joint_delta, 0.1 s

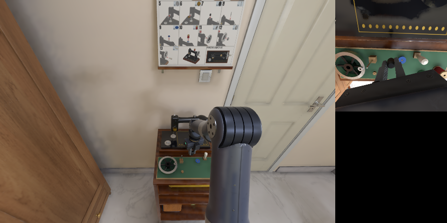R joints 1 35 89 0 56 -20, 508 -5 83, 0 0 -100, 33 -94 0, 21. Torso joints 408. Base. Head 0 32. Camera 31 154 695, 85 0 -53, 0 -100 0

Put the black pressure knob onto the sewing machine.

R500503503500494500490 T524
